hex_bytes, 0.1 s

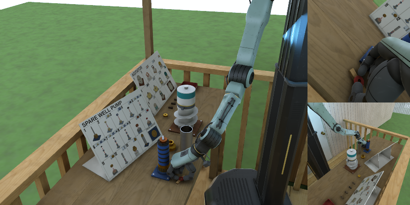R 81 987 1005, 0 100 0, -98 0 18, 8, tips 23 36 129, 24 73 131, 8 53 86, -13 49 76. Base. Camera 994, -2 50 87, 100 4 0

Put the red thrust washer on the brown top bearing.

8018007CE800800800FFF8008008008008008008008007EF800800800800800800
